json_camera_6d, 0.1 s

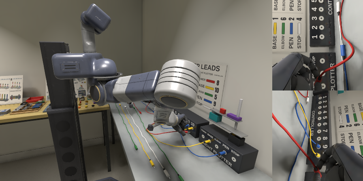R 262 223 733, 66 73 15, 23 -38 90, 2, tips 18 35 106, 19 57 108, 6 45 63, -10 43 56, -22 42 51. L 123 99 1191, 47 40 79, -88 12 46, 1, tips 17 -35 106, 20 -57 108, 6 -45 63, -10 -43 56, -22 -43 50. Base. Camera 486, -1 -96 -27
{"right": {"position": [0.262, 0.223, 0.733], "rotation": [-0.713, 0.562, 0.419, 0.225, -0.383, 0.896], "gripper": 0.002, "thumb": [0.018, 0.035, 0.106], "index": [0.019, 0.057, 0.108], "middle": [0.006, 0.045, 0.063], "ring": [-0.010, 0.043, 0.056], "little": [-0.022, 0.042, 0.051]}, "left": {"position": [0.123, 0.099, 1.191], "rotation": [-0.089, 0.910, -0.404, -0.879, 0.120, 0.462], "gripper": 0.001, "thumb": [0.017, -0.035, 0.106], "index": [0.020, -0.057, 0.108], "middle": [0.006, -0.045, 0.063], "ring": [-0.010, -0.043, 0.056], "little": [-0.022, -0.043, 0.050]}, "base": [0.000, 0.000, 0.000]}

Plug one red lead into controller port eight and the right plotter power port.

{"right": {"position": [0.264, 0.224, 0.732], "rotation": [-0.729, 0.574, 0.373, 0.162, -0.385, 0.908], "gripper": 0.000, "thumb": [0.019, 0.044, 0.102], "index": [0.021, 0.048, 0.103], "middle": [0.007, 0.045, 0.063], "ring": [-0.010, 0.042, 0.056], "little": [-0.022, 0.042, 0.051]}, "left": {"position": [0.131, 0.105, 1.168], "rotation": [-0.139, 0.904, -0.404, -0.832, 0.115, 0.543], "gripper": 0.000, "thumb": [0.018, -0.043, 0.101], "index": [0.021, -0.048, 0.103], "middle": [0.006, -0.045, 0.062], "ring": [-0.010, -0.043, 0.056], "little": [-0.022, -0.042, 0.050]}, "base": [0.000, 0.000, 0.000]}
